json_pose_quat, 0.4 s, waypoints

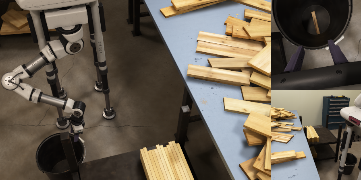R 504 -87 377, 4 -25 -97, -99 -15 0, 55. Camera 1623 -8 1973, -64 16 -75, 25 97 -1
{"arm": {"position": [0.504, -0.087, 0.377], "rotation": [0.083, 0.752, -0.647, 0.096], "gripper": 0.055}}

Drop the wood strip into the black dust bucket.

{"arm": {"position": [0.504, -0.086, 0.384], "rotation": [0.084, 0.752, -0.647, 0.095]}}
